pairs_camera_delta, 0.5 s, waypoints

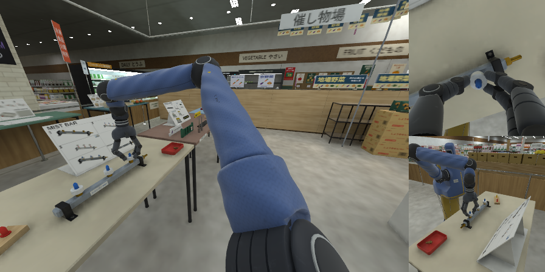R -419 111 761, 0 93 36, 71 -25 66, 26, tips 0 -24 176, 15 24 177, -15 24 178. Camera 466, 0 -94 -35

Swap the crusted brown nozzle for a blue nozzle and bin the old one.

position x=-1 y=+0 z=+3 rotation rx=-0.7 ry=+52.3 rz=+19.7 grip=-15 thumb thumb_x=+0 thumb_y=+14 thumb_z=-5 index index_x=+0 index_y=-11 index_z=-3 middle middle_x=+0 middle_y=-11 middle_z=-3
